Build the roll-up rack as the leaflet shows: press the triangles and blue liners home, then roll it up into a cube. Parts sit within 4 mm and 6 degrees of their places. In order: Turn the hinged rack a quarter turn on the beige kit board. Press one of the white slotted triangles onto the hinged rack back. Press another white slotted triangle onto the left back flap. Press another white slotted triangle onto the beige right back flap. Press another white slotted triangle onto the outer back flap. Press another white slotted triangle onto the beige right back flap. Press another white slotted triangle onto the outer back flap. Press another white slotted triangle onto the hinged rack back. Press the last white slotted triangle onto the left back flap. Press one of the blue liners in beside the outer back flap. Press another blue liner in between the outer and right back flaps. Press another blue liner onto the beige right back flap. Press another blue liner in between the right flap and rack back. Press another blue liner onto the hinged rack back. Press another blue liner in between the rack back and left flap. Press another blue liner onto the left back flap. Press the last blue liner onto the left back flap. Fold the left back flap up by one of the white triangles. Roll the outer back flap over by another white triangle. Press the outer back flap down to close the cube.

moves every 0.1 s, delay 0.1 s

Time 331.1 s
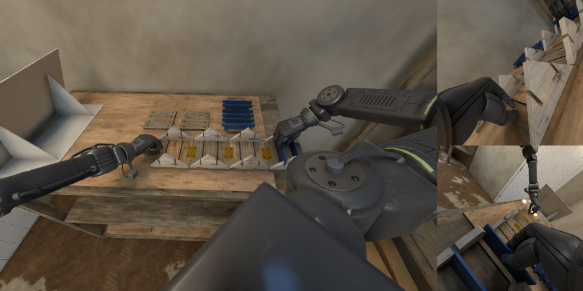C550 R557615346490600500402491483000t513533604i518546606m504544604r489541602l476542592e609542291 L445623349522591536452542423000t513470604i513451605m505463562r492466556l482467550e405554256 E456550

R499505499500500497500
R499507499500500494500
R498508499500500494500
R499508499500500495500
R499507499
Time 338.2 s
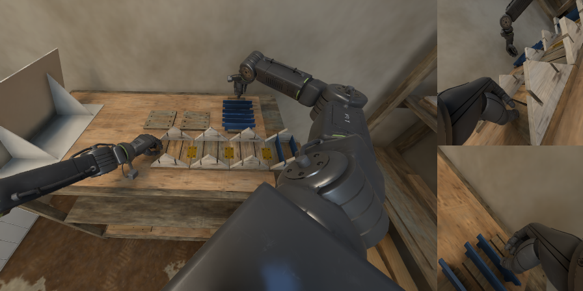C550 R524612419500600500485500599014t513526604i518553605m503552605r490553602l476554592e576566337 L446623348522591536452542423000t513470605i513451605m505463562r492466556l482467550e406554255 E456550

R500503499
hold
hold
Lt497512501
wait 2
Lt497512502
hold
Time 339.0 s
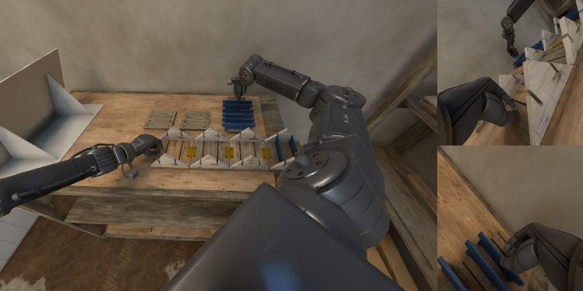C550 R524613419500600500485500599014t513526604i518553605m503552605r490553602l476554592e575567337 L446623348522591536452542423000t513470604i513451605m505463562r492466556l482467550e406554256 E456550

hold
R500507498
R500515498500501500500 Lt497511502
R500520498
R500520499
R500514499
hold
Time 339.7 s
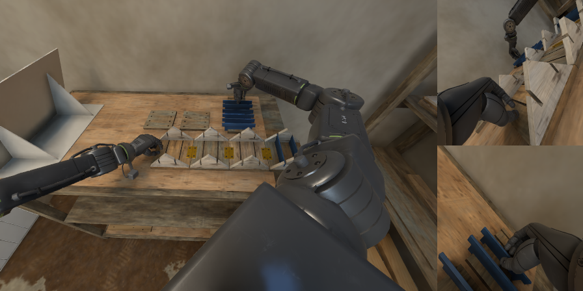C550 R524619419500600500486500599014t513526604i518553605m503552605r490553602l476554592e575569337 L446623348522591536452542423000t513470604i513451605m505463562r492466556l482467550e406554256 E456550

hold
Rt500502500i500498500m500497500r500497500l500496500
Rt500504500i500496500m500495500r500495500l500494500
Rt500504500m500495500l500494500
Rt500504500i500496500m500495500r500495500l501493500
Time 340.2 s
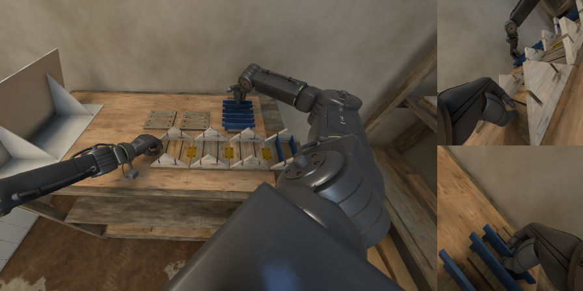C550 R524621419500600500486500599010t513528604i518551605m503550605r490550602l476551592e575569337 L446623348522591536452542423000t513470604i513451605m505463562r492466556l482467550e406554256 E456550

Rt500504500i500496500m500495500r500495500
Rt500504500i500496500m500495500r500495500 Lt498510502
Rt500504500i500495500r500496500
Rt500503499i500499499m500499499r500496500l500498499
Rt501508497i500497498m500499498
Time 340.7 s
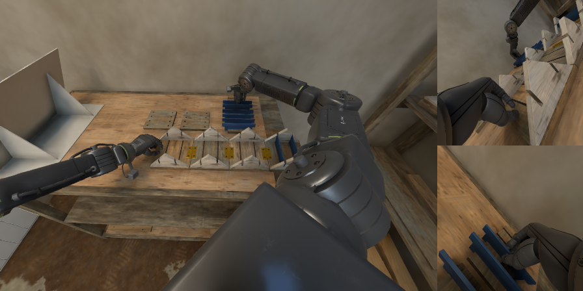C550 R524621419500600500486500599001t513531605i518547606m503544606r490543602l477544592e575569337 L446623348522591536452542423000t513470604i513451605m505463562r492466556l482467550e406554256 E456550

Rt501512495i499495497m500497498
R499498499r500498499
R499491499r500497499l500499500
R499480499i500494498
R500463499 Lt497510503
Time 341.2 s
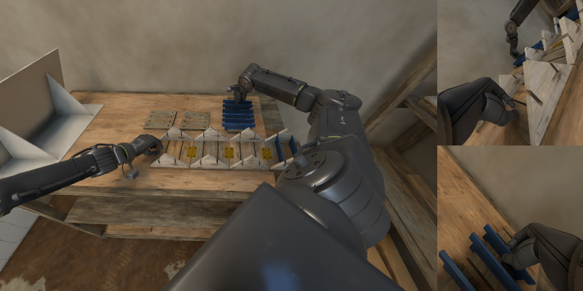C550 R524620419500600500486500599000t513533604i517547605m503544605r489541603l477542591e575569337 L446623348522591536452542423000t513470604i513451605m505463562r492466556l482467550e406554256 E456550

R500450498499499500500
R501445492499496500500
R503449485499491500500
R505464475500485500500 Lt497511501
R506481468499480501500 Lt497512501
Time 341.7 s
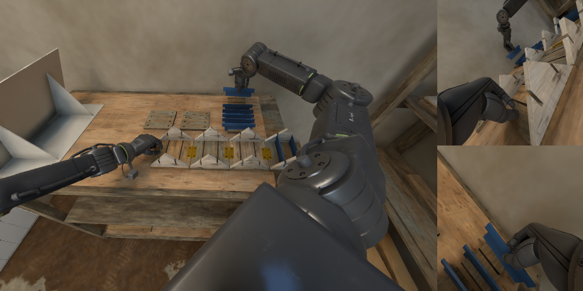C550 R524602417500600499482500598000t513533604i518547605m503544605r489540602l477542591e577563336 L446623348522591536452542423000t513469605i513451605m505463562r492466556l482467550e406554256 E456550

R507493463499477501500
R507498461498476501500
R507499461499476501500
R507500461498476501500
R507500461498476501500t499510497
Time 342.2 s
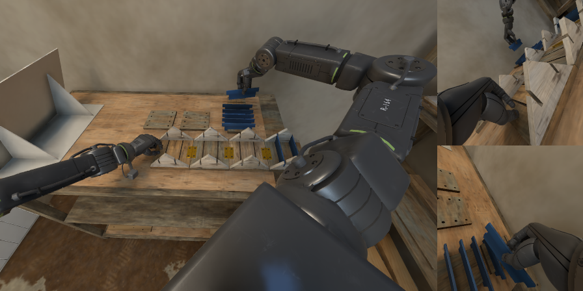C550 R527597403500600499452501588000t513533604i518547605m503544605r489540602l477542591e588544328 L446623348522591536452542423000t513470605i513451605m505463562r492466556l482467550e405554256 E456550

R507500461498476502500
R508500461499476502500 Lt497512501
R508500461499476502500
R507500461499476501500
R507500461498476501500 Lt497512502
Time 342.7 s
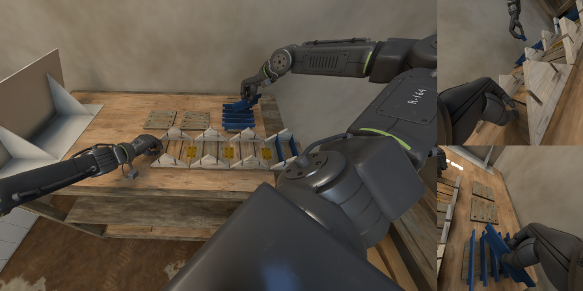C550 R530597387499600497425501566000t513533604i518547605m503544605r489540602l477542591e594533318 L446623349522591536452542423000t513470604i513451605m505463562r492466556l482467550e406554256 E456550

R507500460498475501500
R507500460498475501500
R507499460499475501500
R507500461499476501500
R506500461499476501500
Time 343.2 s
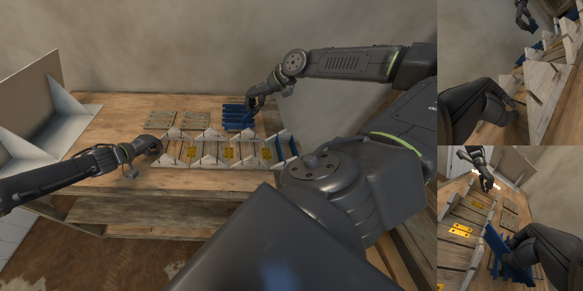C550 R533597370499600495407501536000t513533604i518547605m503544605r489540602l477542591e599532310 L446623349522591536452542423000t513470604i513451605m505463562r492466556l482467550e405554256 E456550

R507500461498476501500
R507500461498475501500 Lt498511503
R507501461498476501500
R506507465499478501500
R505515470499481501500
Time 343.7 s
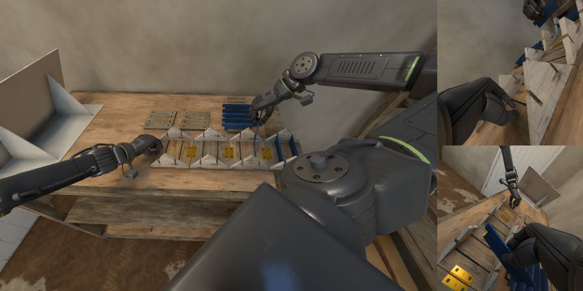C550 R535597355499600494400499502000t513533604i518547605m503544605r489540602l477542591e603533304 L445623349522591536452542423000t513470604i513451605m505463562r492466556l482467550e405554256 E456550

R503521480499487500500
R502522489
R500516495
R500508498t498510496
hold
